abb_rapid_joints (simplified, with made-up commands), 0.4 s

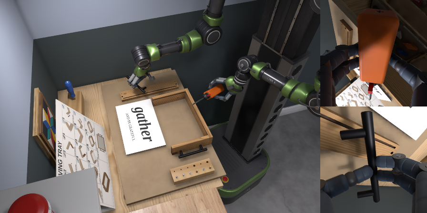R joints 10 2 90 -23 -104 -27, 492 -346 941, 38 -15 -91, 88 35 31, 3, tips 0 -10 124, 12 10 129, -12 10 129. L joints -85 -26 112 -18 -85 12, 187 -72 955, 40 -61 -68, 0 74 -67, 35, tips 0 28 145, 12 -25 145, -12 -25 145. Torso joints 827. Base. Camera 893 571 1951, -33 -55 -77, -84 54 -3
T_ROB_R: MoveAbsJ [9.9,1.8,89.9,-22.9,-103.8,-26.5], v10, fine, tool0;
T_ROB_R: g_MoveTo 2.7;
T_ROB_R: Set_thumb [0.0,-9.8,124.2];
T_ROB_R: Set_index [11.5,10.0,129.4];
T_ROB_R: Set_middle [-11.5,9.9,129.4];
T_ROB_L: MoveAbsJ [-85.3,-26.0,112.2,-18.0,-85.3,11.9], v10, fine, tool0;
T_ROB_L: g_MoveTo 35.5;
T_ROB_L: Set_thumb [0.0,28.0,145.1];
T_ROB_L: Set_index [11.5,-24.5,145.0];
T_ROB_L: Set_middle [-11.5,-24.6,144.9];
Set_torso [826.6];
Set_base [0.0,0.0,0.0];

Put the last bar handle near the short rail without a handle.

T_ROB_R: MoveAbsJ [11.2,-0.5,92.3,-13.2,-107.1,-7.7], v100, fine, tool0;
T_ROB_R: g_MoveTo 0.0;
T_ROB_R: Set_thumb [0.0,4.6,114.0];
T_ROB_R: Set_index [11.5,-4.7,120.0];
T_ROB_R: Set_middle [-11.5,-4.9,120.0];
T_ROB_L: MoveAbsJ [-85.4,-26.1,112.3,-18.0,-85.4,12.0], v10, fine, tool0;
T_ROB_L: g_MoveTo 20.4;
T_ROB_L: Set_thumb [0.0,-8.9,128.2];
T_ROB_L: Set_index [11.5,3.5,133.0];
T_ROB_L: Set_middle [-11.5,4.5,132.9];
